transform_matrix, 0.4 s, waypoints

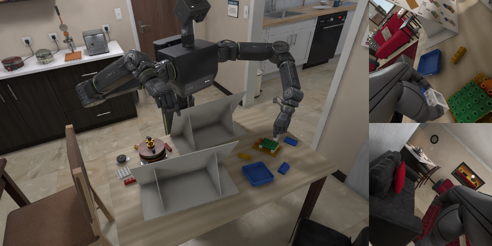R 432 -372 450, 34 1 -94, 94 0 34, 55, tips 12 -7 104, 12 85 105, 5 36 62, -9 34 55, -18 33 50. L 506 166 113, 1 0 -100, -22 98 0, 16, tips 13 -19 105, 12 -58 105, 5 -38 52, -9 -36 47, -18 -35 43. Base. Camera 949 -672 817, -68 46 -57, 60 80 -8
right matrix: 0.002 0.942 0.337 0.432 1.000 -0.004 0.005 -0.372 0.006 0.337 -0.942 0.450; gripper: 0.055; thumb: 0.012 -0.007 0.104; index: 0.012 0.085 0.105; middle: 0.005 0.036 0.062; ring: -0.009 0.034 0.055; little: -0.018 0.033 0.050
left matrix: -0.975 -0.220 0.010 0.506 -0.220 0.976 0.004 0.166 -0.011 0.002 -1.000 0.113; gripper: 0.016; thumb: 0.013 -0.019 0.105; index: 0.012 -0.058 0.105; middle: 0.005 -0.038 0.052; ring: -0.009 -0.036 0.047; little: -0.018 -0.035 0.043
base: 0.000 0.000 0.000

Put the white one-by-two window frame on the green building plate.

right matrix: 0.003 0.942 0.337 0.432 1.000 -0.004 0.002 -0.369 0.003 0.337 -0.942 0.451; index: 0.012 0.086 0.105; little: -0.018 0.033 0.049
left matrix: -0.975 -0.221 0.011 0.506 -0.221 0.975 0.001 0.169 -0.011 -0.001 -1.000 0.113; gripper: 0.001; thumb: 0.015 -0.039 0.099; index: 0.016 -0.038 0.098; ring: -0.009 -0.036 0.046
base: 0.000 0.000 0.001
